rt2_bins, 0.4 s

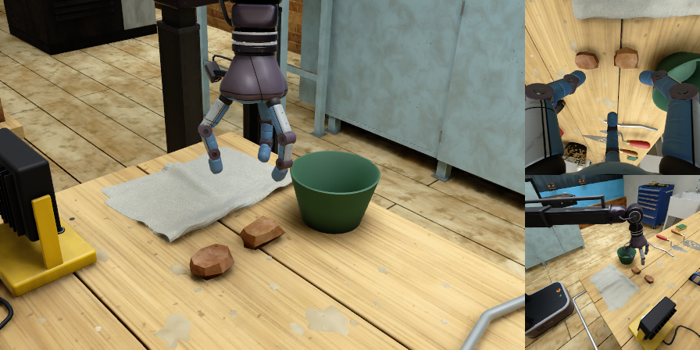R 792 -724 990, 14 -14 -98, 50 86 -5, 84, tips 0 -50 147, 43 25 146, -43 25 146. Camera 1331 -1199 1369, -64 59 -49, 67 74 1

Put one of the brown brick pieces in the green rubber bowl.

0 128 128 115 128 128 128 104 128 128 128 128 128 128 128 128 128
